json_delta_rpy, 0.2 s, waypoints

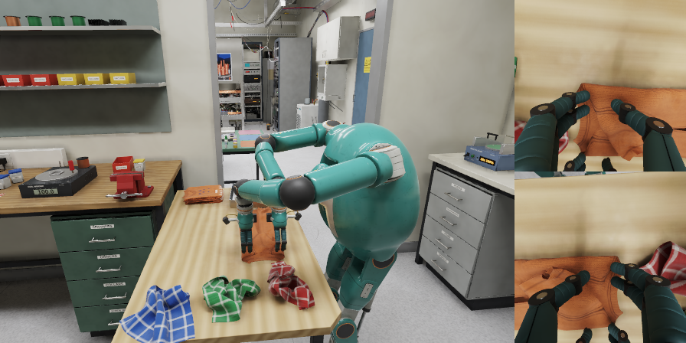R 334 103 46, 0 0 -100, 0 100 0, 29, tips 0 -23 145, 12 23 146, -12 23 147. L 457 97 45, 0 -1 -100, -1 -100 1, 29, tips 0 24 146, 12 -23 146, -12 -22 147. Base. Camera 501 1061 668, -9 -94 -32, -99 10 -2

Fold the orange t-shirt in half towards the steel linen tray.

{"right": {"position": {"x": 0.0, "y": 0.0, "z": -16.0}, "rotation": {"roll": 0.0, "pitch": -0.1, "yaw": 0.0}, "thumb": {"thumb_x": 0.0, "thumb_y": -0.1, "thumb_z": 0.0}, "index": {"index_x": 0.0, "index_y": -0.8, "index_z": -0.1}, "middle": {"middle_x": 0.0, "middle_y": 0.1, "middle_z": -0.1}}, "left": {"position": {"x": 0.0, "y": 0.0, "z": -15.0}, "rotation": {"roll": 0.0, "pitch": -0.1, "yaw": 0.0}, "thumb": {"thumb_x": 0.0, "thumb_y": 0.1, "thumb_z": 0.0}, "index": {"index_x": 0.0, "index_y": 0.1, "index_z": 0.0}, "middle": {"middle_x": 0.0, "middle_y": 0.3, "middle_z": -0.1}}, "base": {"forward": 0.1, "left": -0.2, "turn_left": 0.0}}
